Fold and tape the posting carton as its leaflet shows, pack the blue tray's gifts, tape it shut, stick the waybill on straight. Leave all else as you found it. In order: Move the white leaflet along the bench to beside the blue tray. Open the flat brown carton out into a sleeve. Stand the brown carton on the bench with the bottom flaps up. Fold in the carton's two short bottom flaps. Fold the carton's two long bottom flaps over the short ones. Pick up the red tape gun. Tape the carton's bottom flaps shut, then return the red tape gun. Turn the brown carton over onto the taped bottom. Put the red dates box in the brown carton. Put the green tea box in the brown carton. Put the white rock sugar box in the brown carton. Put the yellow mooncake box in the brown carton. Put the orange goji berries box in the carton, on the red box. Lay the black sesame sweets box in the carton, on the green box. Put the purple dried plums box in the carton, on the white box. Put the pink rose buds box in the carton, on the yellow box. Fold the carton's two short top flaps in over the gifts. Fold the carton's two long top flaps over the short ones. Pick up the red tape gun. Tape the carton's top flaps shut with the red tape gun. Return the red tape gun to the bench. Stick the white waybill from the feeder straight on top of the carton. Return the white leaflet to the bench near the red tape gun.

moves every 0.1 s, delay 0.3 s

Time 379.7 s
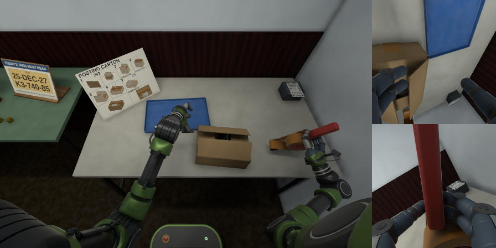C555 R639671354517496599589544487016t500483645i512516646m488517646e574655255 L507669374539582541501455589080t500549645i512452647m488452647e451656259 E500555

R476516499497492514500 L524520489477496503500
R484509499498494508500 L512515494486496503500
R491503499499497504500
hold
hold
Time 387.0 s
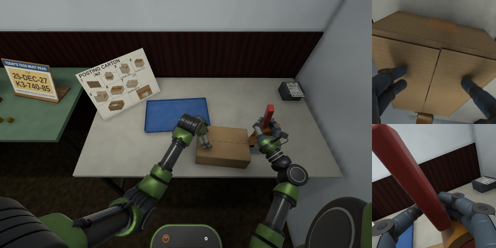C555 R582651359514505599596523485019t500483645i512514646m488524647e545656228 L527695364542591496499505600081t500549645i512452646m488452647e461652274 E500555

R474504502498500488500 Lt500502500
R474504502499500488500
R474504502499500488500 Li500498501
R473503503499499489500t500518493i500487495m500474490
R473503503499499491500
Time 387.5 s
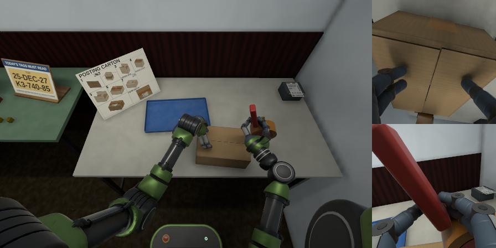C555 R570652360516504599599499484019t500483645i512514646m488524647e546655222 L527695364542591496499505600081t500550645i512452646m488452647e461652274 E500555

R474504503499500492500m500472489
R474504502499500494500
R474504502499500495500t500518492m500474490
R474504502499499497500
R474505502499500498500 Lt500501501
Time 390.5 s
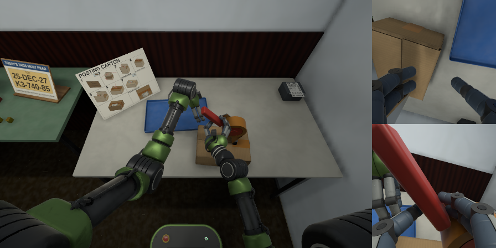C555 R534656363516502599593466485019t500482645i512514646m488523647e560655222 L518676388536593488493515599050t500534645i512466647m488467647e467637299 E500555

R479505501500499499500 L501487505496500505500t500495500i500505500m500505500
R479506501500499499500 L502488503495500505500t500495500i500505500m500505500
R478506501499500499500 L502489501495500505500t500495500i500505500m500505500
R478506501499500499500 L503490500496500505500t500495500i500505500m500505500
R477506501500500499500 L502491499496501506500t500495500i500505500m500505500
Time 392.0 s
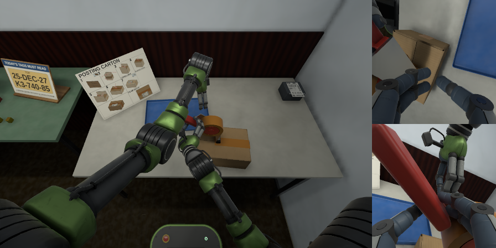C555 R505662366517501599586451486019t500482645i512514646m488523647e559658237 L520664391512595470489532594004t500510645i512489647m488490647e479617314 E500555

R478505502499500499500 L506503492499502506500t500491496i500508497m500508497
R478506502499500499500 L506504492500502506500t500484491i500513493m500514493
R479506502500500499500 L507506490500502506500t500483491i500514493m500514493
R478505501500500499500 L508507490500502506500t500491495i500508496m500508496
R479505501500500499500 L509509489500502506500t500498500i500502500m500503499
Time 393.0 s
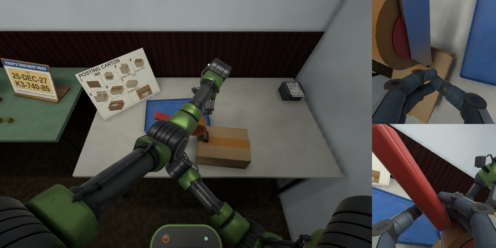C555 R486666368517501599580441487019t500482645i512514646m488523647e550658248 L526669384491594467489532594000t500504645i512496646m488496646e488612312 E500555

R484505501499500492500 L514514484502504504500t500499500
R486506501499499489500i500491497m500471487 L515515483502504504500
R487507500498499485500 L515515482502504504500
R489508500497500482500 L515516482502504503500
R490509500497500480500 L515516481502504503500
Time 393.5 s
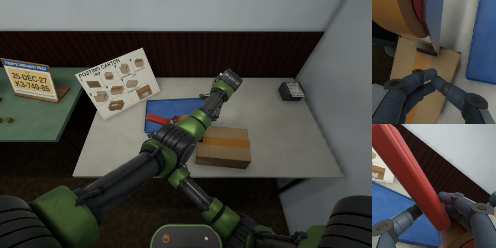C555 R479668369517500599574434487019t500482645i512514646m488523646e545657252 L531674379482594470491529595000t500505644i512496646m488496646e492613308 E500555

R490509500497500479500 L514515481502505502500
R491510500497500478500 L513515481502505502500
R490510500496500478500t500520492i500490497m500477490 L511515481501505501500i500502500
R489511500496500478500 L509514481501505500500
R489513500497501477500 L507513483500505500500
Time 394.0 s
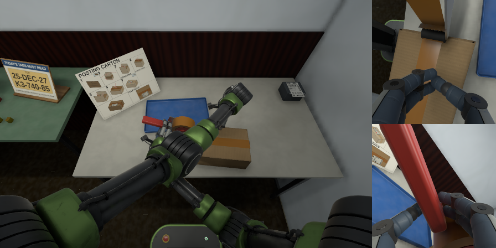C555 R474673369516499599549413491017t500482645i512514646m488518645e538655257 L538682370475593475496525597000t500504644i512496646m488496646e497616302 E500555

R488517500497501477500 L504515488
R487519500497500478500t500521491i500488495m500481491 L501518494
R486521501497500479500 L500519498500501500500t500498499
R487523501497500480500m500483492 L500517499
R487524500497500482500 L500513499i500501499m500502499
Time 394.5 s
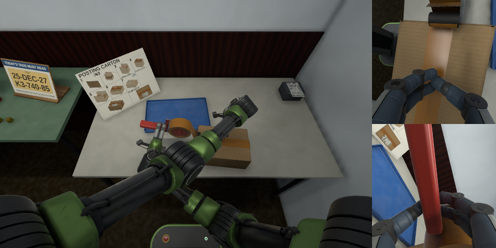C555 R469680370517498599516401496016t500481646i512515647m488514644e530652262 L542689364472593477503525597000t500504644i512496646m488496646e498619298 E500555

R488523500498500485500 L499510498t500498500
R492515499498500490500i500486494m500485493 L499506498
R496507499 Lm500503500
hold
hold
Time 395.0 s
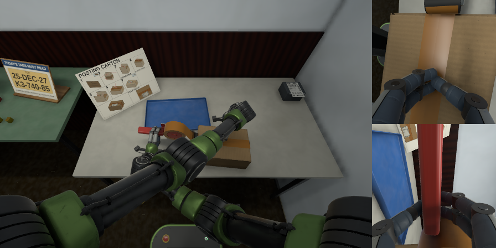C555 R464690370516497599491400499016t500481646i512516647m488513643e521648267 L542695364472593477503525597000t500504644i512496646m488495646e499617299 E500555

Rm500486495
hold
L499506497
R501499500500500498500
hold
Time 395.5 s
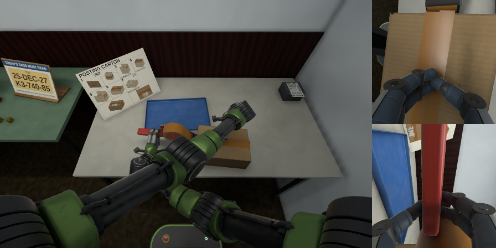C555 R463692371516498599487401500016t500481646i512516647m488513643e519647269 L542695365473593477504525597000t500503645i512495646m488495646e499616300 E500555

hold
hold
Ri500484494m500487495
hold
hold
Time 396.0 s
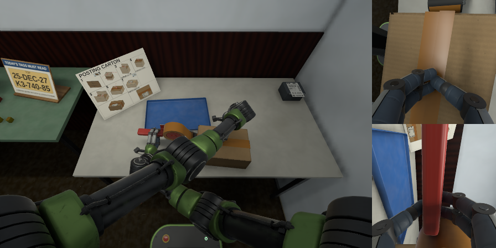C555 R463692371516498599486401500016t500481646i512516647m488513644e519647269 L542695365473593477504525597000t500503645i512495646m488495646e499616300 E500555

hold
hold
hold
R500504500500500497500
R499509500500500495500
R499511500499500494500t500522490m500488495
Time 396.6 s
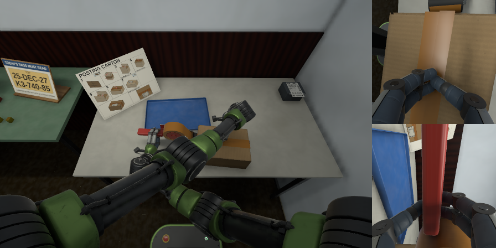C555 R463692371516498599486401500016t500481646i512516647m488513644e519647269 L542695365473593477504525597000t500503645i512495646m488495646e499616300 E500555

R500510499499500494500
R503506499499500495500
R505503499
R507500499500500497500
R508500499
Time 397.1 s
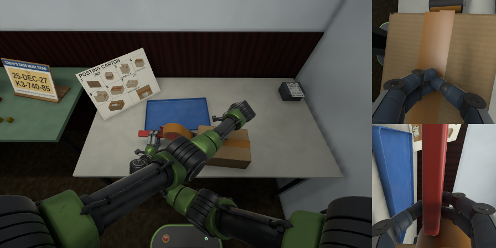C555 R463696371516497599480402500016t500481646i512516647m488513644e516644271 L542695365473593477504525597000t500503645i512495646m488495646e499616300 E500555

R508500499t500522490i500482493m500489496
R507500499499501498500
hold
Ri500480491
hold
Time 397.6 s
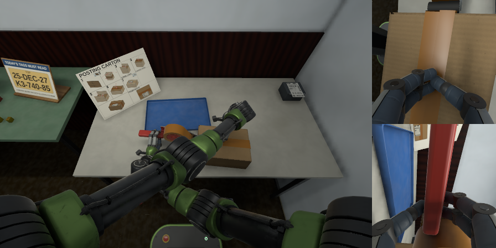C555 R464696371515497599478402500017t500482645i512518647m488513644e517645271 L543695364473594477504525597000t500503645i512495646m488495646e500616300 E500555

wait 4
Ri500479491m500490496
hold
hold
hold
R505500499499501496500
R505500499499501493500
Ri500478491m500490497
hold
R504500500
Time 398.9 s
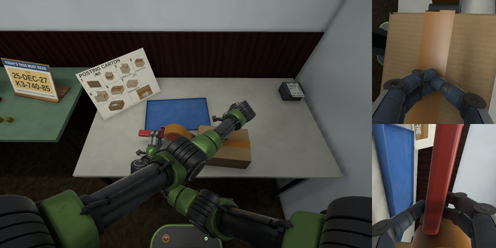C555 R464696370516497599476403501017t500482645i512519647m488513644e516645271 L543695364473594477504525597000t500503645i512495646m488495646e500616300 E500555

hold
hold
Ri500477490m500491497
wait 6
Rm500492498
hold
hold
R504500499499500494500
R504500499499500492500
hold
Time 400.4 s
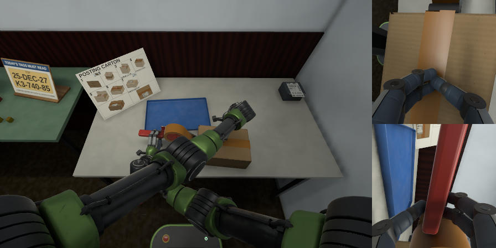C555 R464696371516497599474404501017t500482645i512519647m488513645e516644271 L543695364473594477504525597000t500503645i512495646m488495646e500616300 E500555

R504499500499501495500
R504499500i500475489m500493498
hold
hold
hold
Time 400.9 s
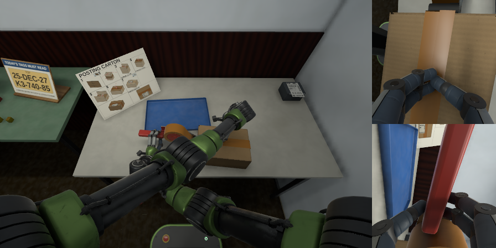C555 R465696370516497599468405502018t500482645i512520647m488513645e515644272 L543695364473594477504525597000t500503645i512495646m488495646e500616300 E500555

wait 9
R505503499
R506506499
R507508499
R508509499
R509510499
R509510499499501498500i500474488
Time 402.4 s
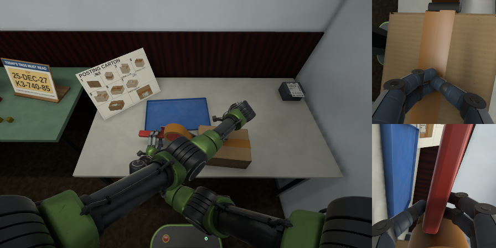C555 R465697370516497599468405502017t500482645i512520647m488514645e514643272 L543695364473594477504525597000t500503645i512495646m488495646e500616300 E500555

hold
R505503499
R499497500499501500500
R492491501500500502500
R487483501500500505500
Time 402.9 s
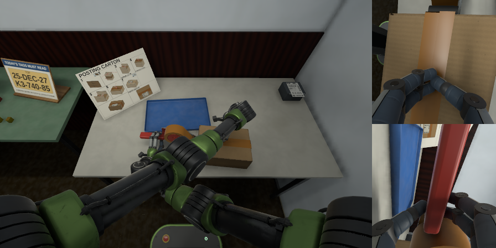C555 R465700370516497599468405503017t500483645i512520647m488514646e513642273 L543695364474594477504525597000t500503645i512495646m488496646e500616300 E500555

R485475501501500507500 Lt500499499
R489468500501500508500
R493461500501500509500
R496457500501500509500
R497455500502500510500 L497505497
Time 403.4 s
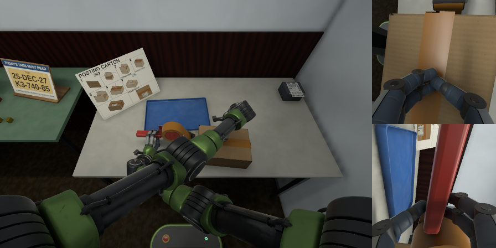C555 R460693371517498599476403502017t500482645i512519647m488514646e513643272 L543695364473594477504525597000t500504644i512495646m488496646e499616300 E500555

R497455500502500510500
R497455500502500510500 L496504498
R497456500502500509500 L496503498
R497458500502500509500 L496501497
R498466500501500507500 L496493497
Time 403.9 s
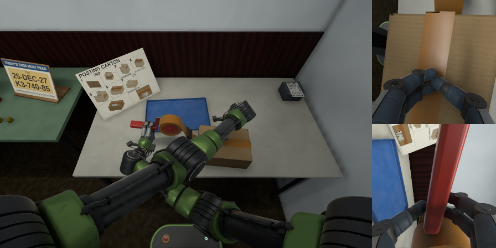C555 R458674371517500599493400501017t500482645i512519647m488514646e519647268 L543695364473594477504525597000t500504644i512495646m488496646e499616300 E500555

R498475500501500505500 L497484497
R498486499 L498472498
L499467498m500502499
R499497498 L499475498
L500487498
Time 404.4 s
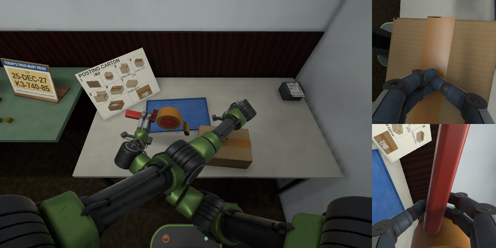C555 R458660371516500599505400500017t500482645i512519647m488514646e520648267 L542690363473593477503525597000t500504644i512496646m488496646e497620297 E500555

hold
hold
hold
hold
hold
